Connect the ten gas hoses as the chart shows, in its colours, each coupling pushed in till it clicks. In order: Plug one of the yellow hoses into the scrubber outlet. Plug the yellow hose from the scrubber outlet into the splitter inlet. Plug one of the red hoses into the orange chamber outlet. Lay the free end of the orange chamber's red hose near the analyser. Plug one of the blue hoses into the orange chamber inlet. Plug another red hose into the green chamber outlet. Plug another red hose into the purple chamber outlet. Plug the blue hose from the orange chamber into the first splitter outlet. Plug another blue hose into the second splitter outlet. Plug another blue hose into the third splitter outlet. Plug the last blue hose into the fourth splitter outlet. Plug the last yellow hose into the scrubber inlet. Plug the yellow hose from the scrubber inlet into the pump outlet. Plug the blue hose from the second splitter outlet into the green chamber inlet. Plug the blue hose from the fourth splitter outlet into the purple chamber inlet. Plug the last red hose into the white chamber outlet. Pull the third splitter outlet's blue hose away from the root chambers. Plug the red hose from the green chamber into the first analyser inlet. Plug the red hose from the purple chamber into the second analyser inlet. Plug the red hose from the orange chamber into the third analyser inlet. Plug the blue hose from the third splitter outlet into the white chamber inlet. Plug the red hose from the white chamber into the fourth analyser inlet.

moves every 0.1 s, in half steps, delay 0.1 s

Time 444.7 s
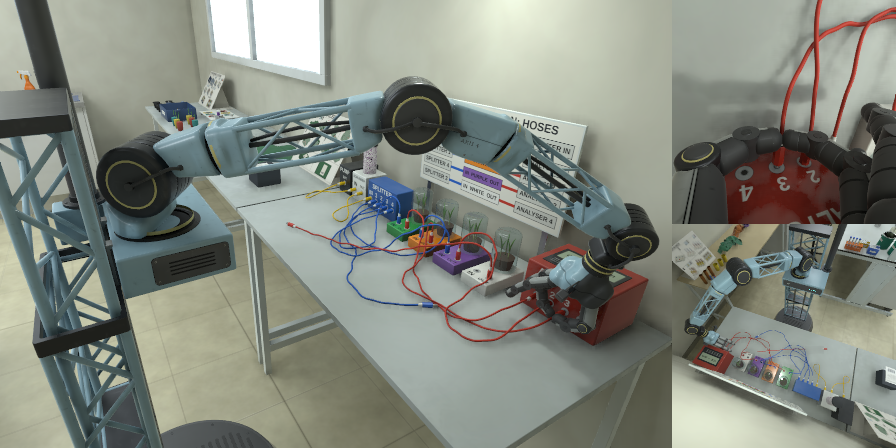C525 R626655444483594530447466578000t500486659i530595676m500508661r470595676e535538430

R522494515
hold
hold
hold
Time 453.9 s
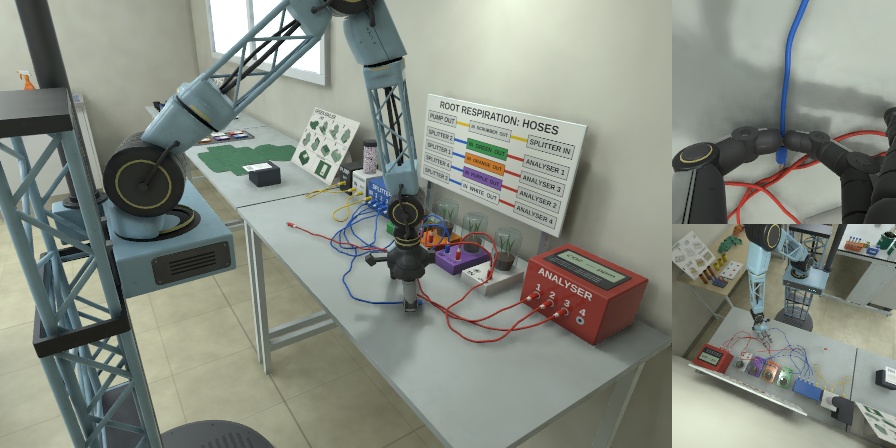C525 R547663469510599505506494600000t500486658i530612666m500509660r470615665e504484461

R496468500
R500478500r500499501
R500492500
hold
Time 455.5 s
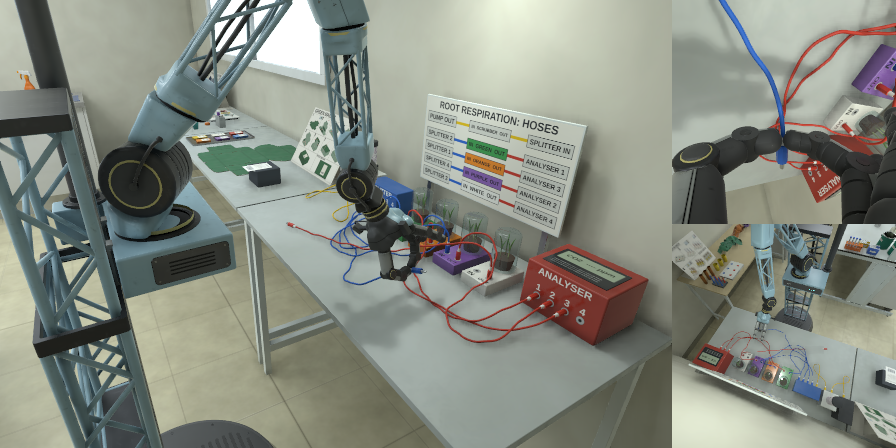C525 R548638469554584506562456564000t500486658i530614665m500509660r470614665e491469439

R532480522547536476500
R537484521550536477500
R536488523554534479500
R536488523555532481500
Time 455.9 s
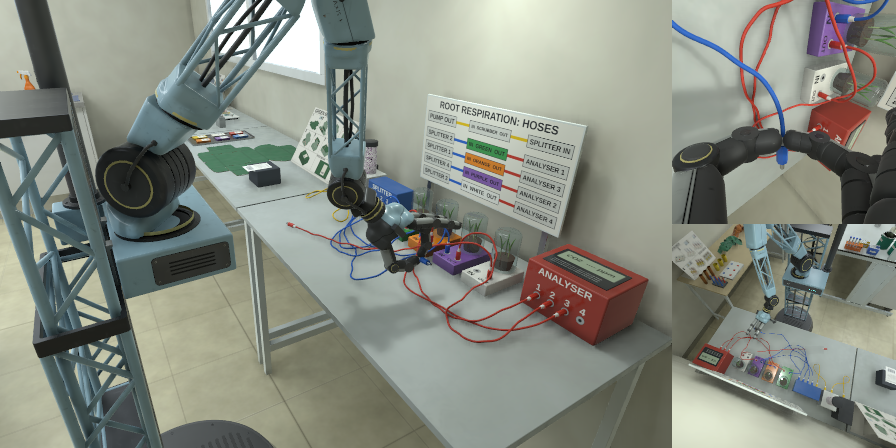C525 R555633474570570514566429526000t500486658i530615665m500509660r470615664e499477425

R537490521558528485500
R535490521560524485500e552586398
R535492521562522486500
R534492518563522489500
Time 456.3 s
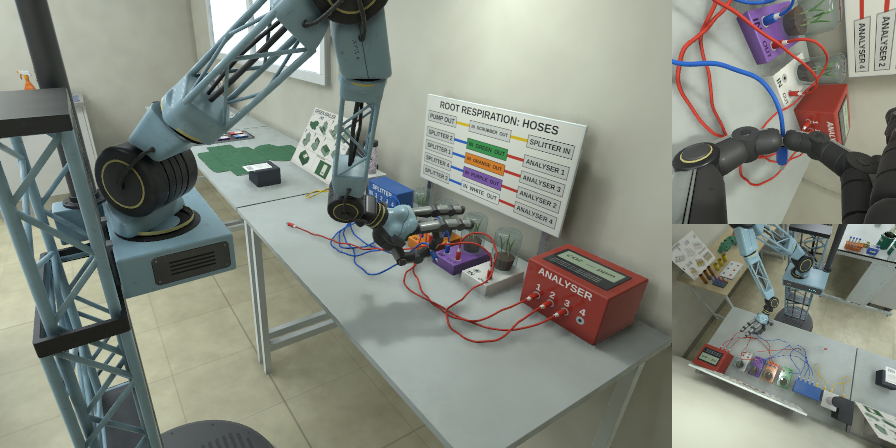C525 R563630479581554524558421481000t500486658i530615665m500509660r470615664e509492406

R533494520565518490500
R531494519564516491500
R532494517564512491500e525626402
R529494518563510493500e519620421
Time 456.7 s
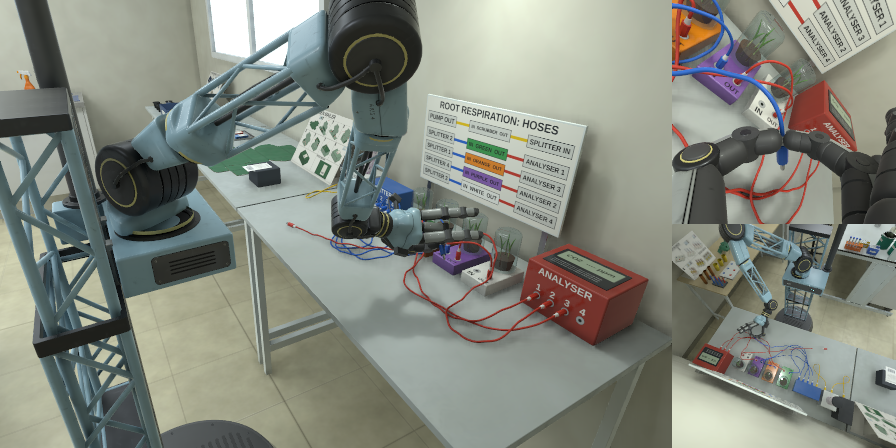C525 R570627483587536532548437440000t500486658i530615665m500509661r470615664e515514387

R529496518565508494500e520594461
R529500520565506494500e525580486
R529506520565504494500e529574503
R534512518560502496500e531566519
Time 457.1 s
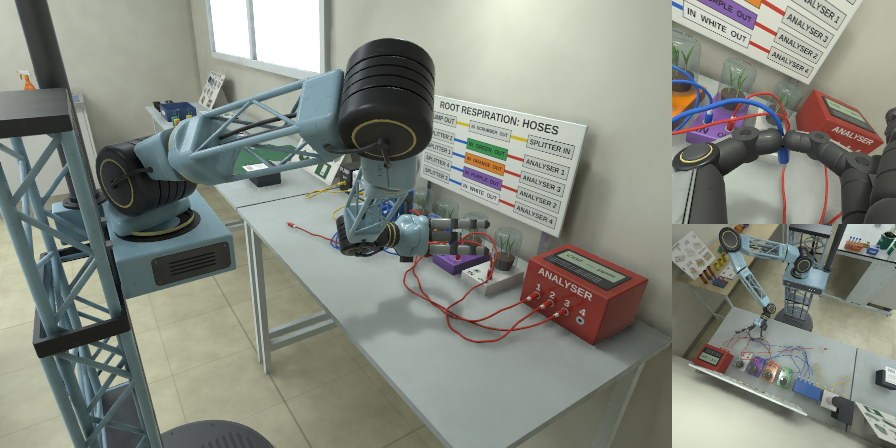C525 R576625487591516538542470414000t500486658i530615665m500509660r470615664e519530383

R544522524542500498500t500504498i500498501m500493496r500498501e529562520
R551532529522500498500t500505498m500492496r500497502e526562521
R550544525i500497502m500491495r500497503e523558522
R549548522t500505497i500497502r500497503
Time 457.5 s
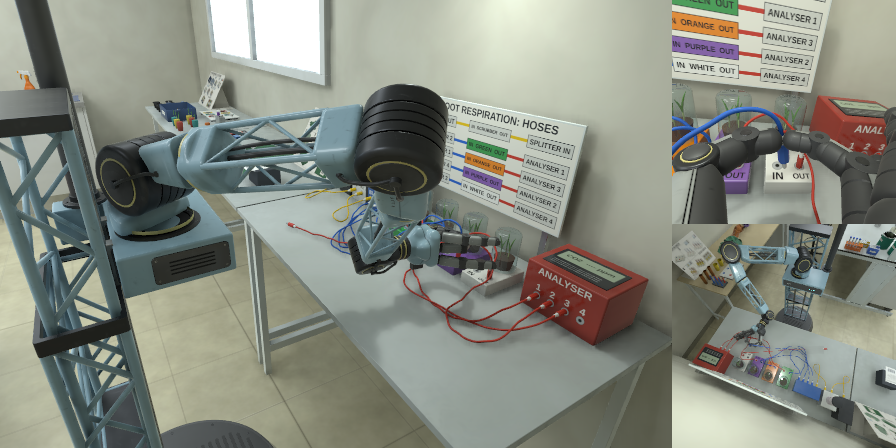C525 R586630492591504540541493409000t500486658i530613666m500509661r470613666e525543387

R549548522t500506497i500497502m500489494r500496503
R549544522i500496502m500489493r500498501
R546534521t500507496i500496502m500488493r500498501
R536522519i500497502m500487492r500497501
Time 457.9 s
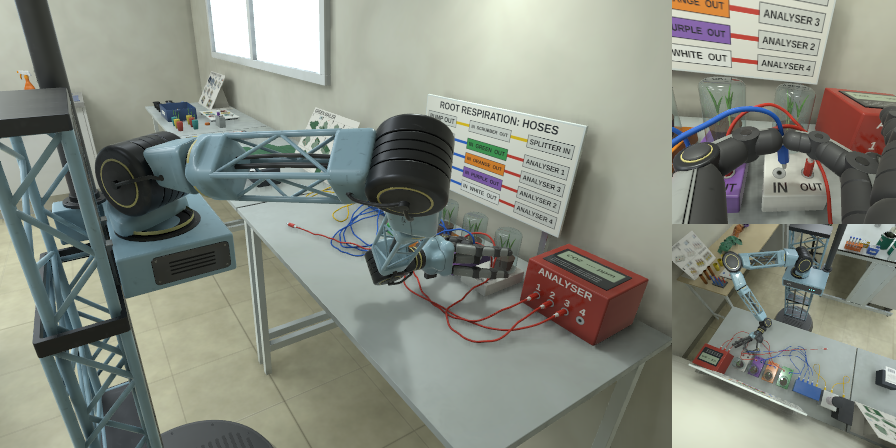C525 R597640497591504541541493409000t500486658i530609669m500509661r470610668e529551393

R520510508t500508496i500497502r500496502
Rt500508495i500497502m500486491r500496503
Ri500494503r500494504
Rt500506497i500492504m500490494r500492504
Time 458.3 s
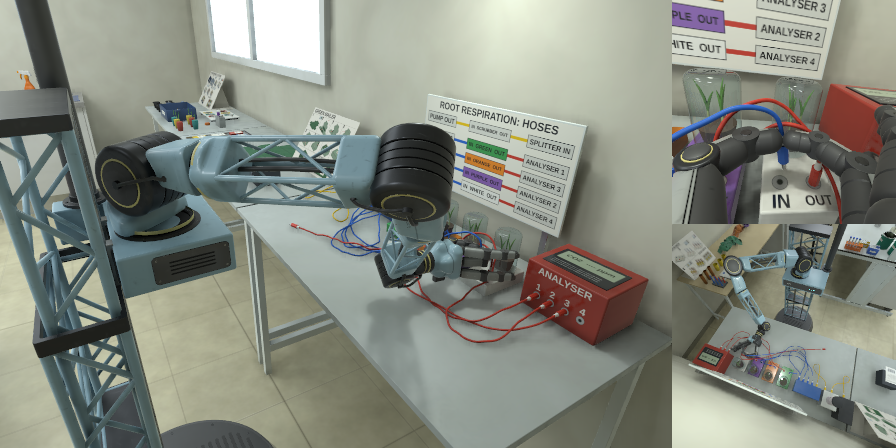C525 R600642498591504541541493409000t500486658i530605671m500509661r470606671e529552394

R499500502i500492504r500495503
R496502500i500494503r500495502
R492504499r500495502
R490504498
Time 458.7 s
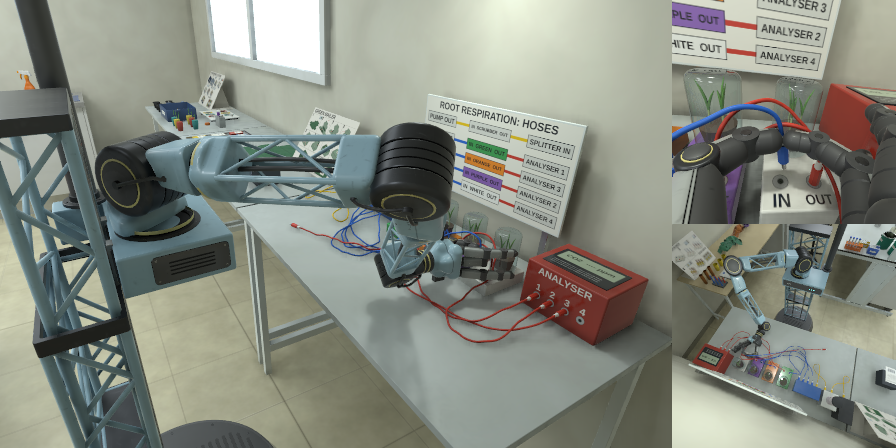C525 R600642498591504540541493409000t500486658i530597675m500509661r470598675e529552394

R489504500
R491506501
R492506499
R494506500
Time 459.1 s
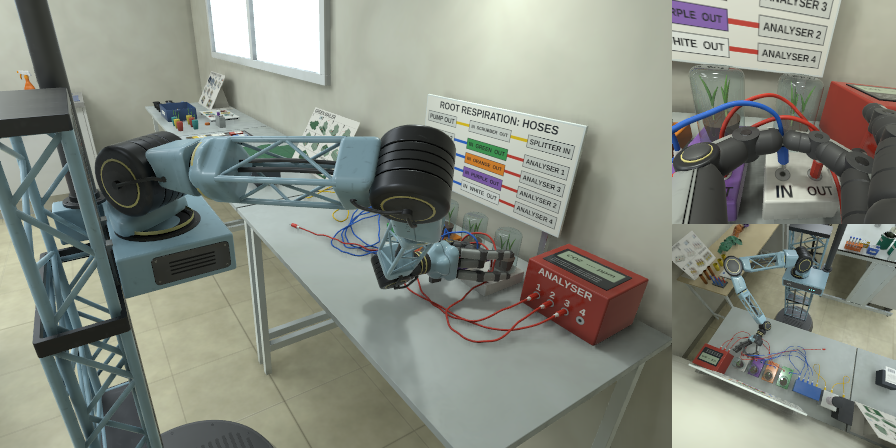C525 R598643498591504540541493409000t500486658i530596675m500509661r470595676e529553394

R496508500
R501508503
R506508502
R506506500
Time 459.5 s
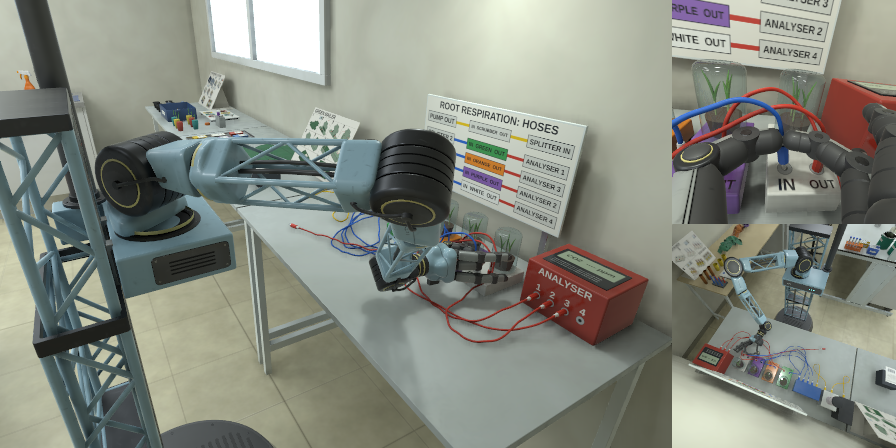C525 R597645498591504540541493409000t500486658i530596675m500509661r470595676e530555394

R506506500
R506506500
R504506502
R504504502
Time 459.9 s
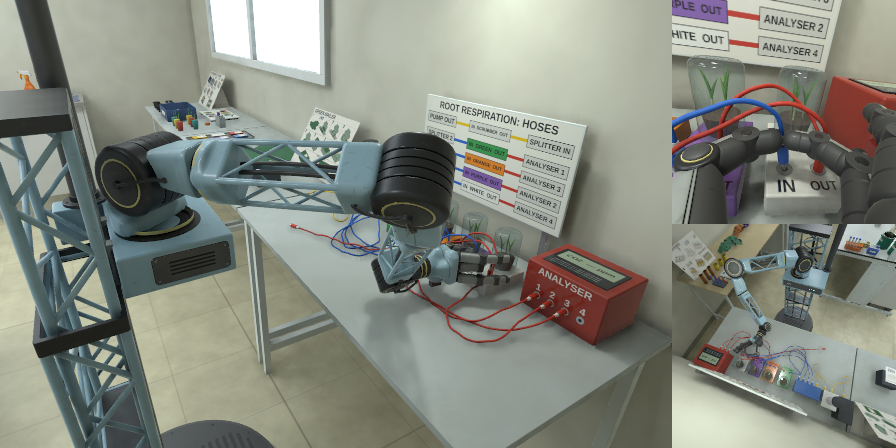C525 R599646498591504541541493409000t500486658i530596675m500509661r470595676e530556395

R504504502
R504504502
R504506502
R500500500i500499501m500489494
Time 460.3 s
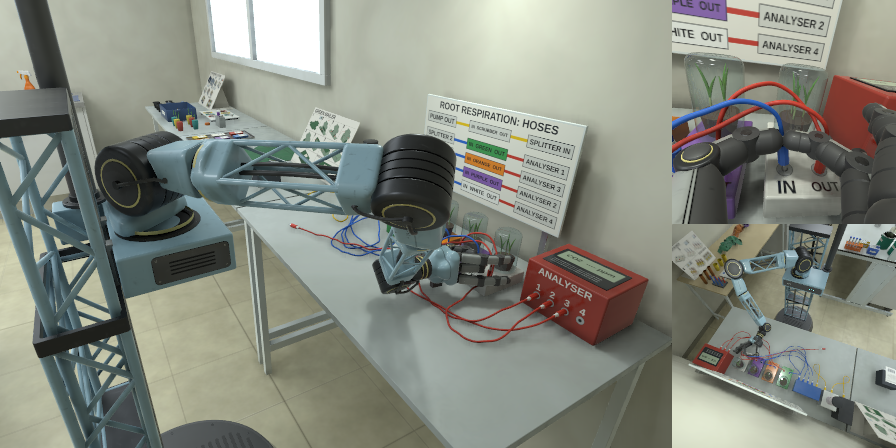C525 R600647499591504540541493409000t500487658i530596676m500509661r470595676e530557395

Rt500507496m500488493
hold
hold
hold
